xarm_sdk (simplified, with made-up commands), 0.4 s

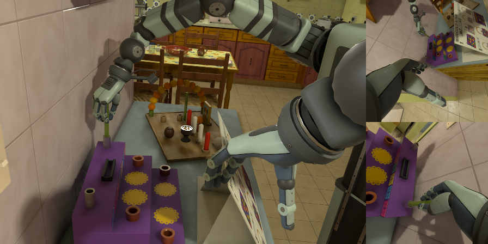R 595 -377 235, 2 -16 -99, 85 52 -7, 6, tips 12 29 105, 17 46 105, 3 49 105, -10 43 103. L 546 204 377, 0 0 -100, -28 96 0, 81, tips 13 10 103, 18 -89 104, 3 -89 105, -11 -90 102. Base. Camera 770 446 614, -41 -81 -41, -91 41 8
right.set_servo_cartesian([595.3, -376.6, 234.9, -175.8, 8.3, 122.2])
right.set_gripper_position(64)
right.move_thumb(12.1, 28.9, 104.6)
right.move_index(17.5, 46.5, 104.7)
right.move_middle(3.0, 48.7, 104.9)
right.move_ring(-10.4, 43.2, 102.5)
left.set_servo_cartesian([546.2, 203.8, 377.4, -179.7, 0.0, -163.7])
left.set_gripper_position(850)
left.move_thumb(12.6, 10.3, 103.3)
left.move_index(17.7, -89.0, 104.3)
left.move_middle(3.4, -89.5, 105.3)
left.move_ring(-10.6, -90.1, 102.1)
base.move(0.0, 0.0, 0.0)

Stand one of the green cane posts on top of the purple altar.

right.set_servo_cartesian([595.9, -377.5, 216.1, -175.7, 8.1, 122.3])
right.set_gripper_position(0)
right.move_thumb(12.5, 34.0, 102.8)
right.move_index(17.4, 45.2, 104.6)
right.move_middle(3.3, 45.8, 103.7)
right.move_ring(-10.4, 43.1, 102.5)
left.set_servo_cartesian([546.0, 204.0, 377.4, -179.7, -0.1, -163.7])
base.move(-0.1, -0.1, 0.0)
